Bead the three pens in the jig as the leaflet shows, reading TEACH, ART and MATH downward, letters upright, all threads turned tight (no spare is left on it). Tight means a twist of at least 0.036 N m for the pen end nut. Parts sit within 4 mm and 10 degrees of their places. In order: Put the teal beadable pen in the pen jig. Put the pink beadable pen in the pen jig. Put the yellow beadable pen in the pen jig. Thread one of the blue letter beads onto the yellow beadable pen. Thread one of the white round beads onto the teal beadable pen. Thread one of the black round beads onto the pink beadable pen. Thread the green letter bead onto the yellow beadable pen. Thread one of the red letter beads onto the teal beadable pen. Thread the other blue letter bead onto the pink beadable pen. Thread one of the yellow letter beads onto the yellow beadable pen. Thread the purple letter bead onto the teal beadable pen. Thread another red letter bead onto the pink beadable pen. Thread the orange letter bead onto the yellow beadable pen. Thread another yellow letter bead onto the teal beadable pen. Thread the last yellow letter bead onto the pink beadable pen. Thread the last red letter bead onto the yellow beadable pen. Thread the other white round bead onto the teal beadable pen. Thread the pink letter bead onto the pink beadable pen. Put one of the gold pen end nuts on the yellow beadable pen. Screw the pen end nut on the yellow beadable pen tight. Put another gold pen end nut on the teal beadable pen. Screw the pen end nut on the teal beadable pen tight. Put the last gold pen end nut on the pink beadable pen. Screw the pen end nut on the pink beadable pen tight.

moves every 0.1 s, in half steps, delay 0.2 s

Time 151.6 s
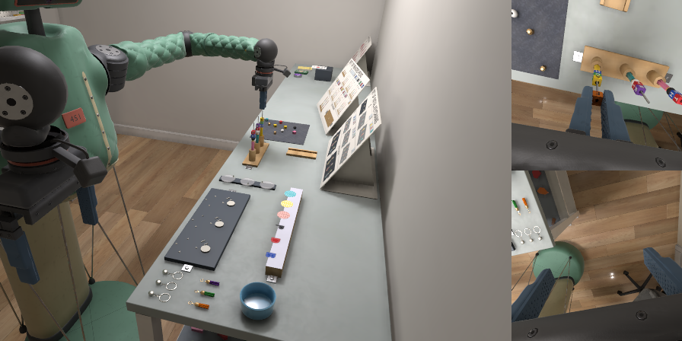C529 R438588346500600500477500403110e315539320 L513625600500600500476500403013e424583689

L497508501
L497508501
L498510499
L498510499
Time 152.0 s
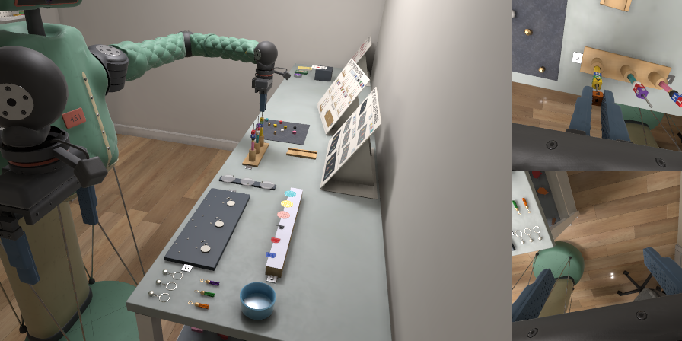C529 R438588346500600500477500403110e315539320 L513627600500600500476500403013e424583689

L497508501
L497508501
L498508499
L498508499
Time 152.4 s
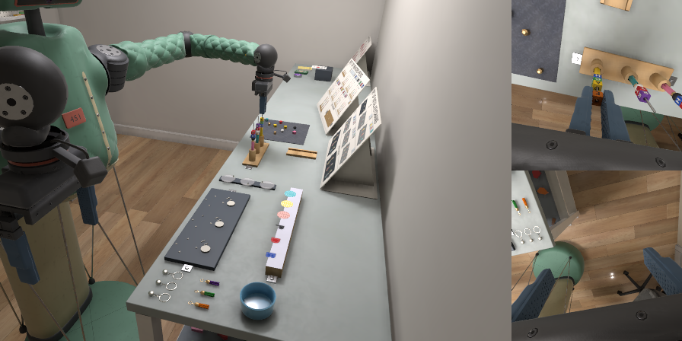C529 R438588346500600500477500403110e315539320 L513630600500600500476500403013e424583689

L497510501
L497510501
L497508501
L498506499
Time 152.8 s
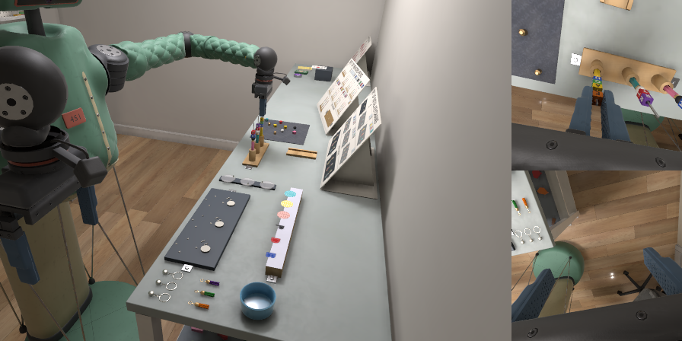C529 R438588346500600500477500403110e315539320 L513633600500600500476500403013e424583689

L498504499
hold
hold
hold
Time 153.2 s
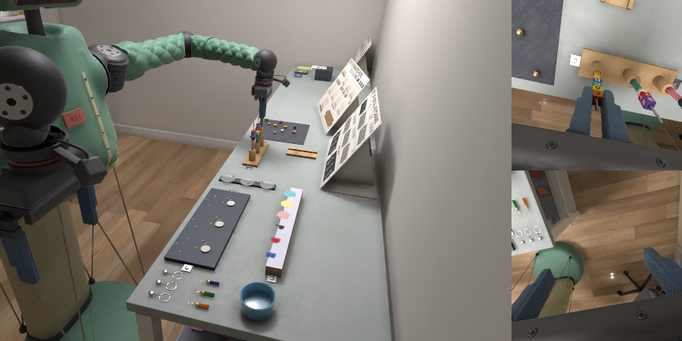C529 R438588346500600500477500403110e315539320 L513634600500600500476500403013e424583689

L497496501500500500510
L497496501500500500509
hold
hold
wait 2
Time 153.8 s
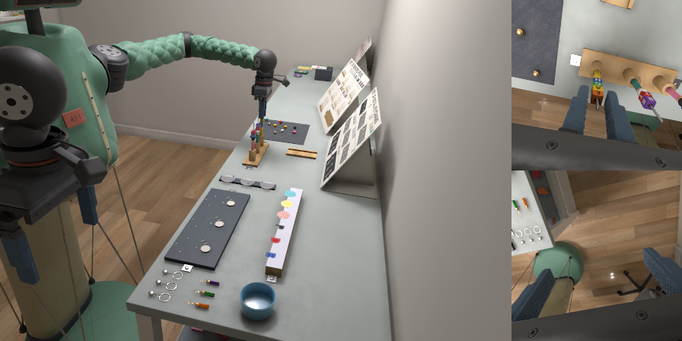C529 R438588346500600500477500403110e315539320 L513634600500600500476500403022e424583689

L498486499
L498464499
L501450504
L502448511
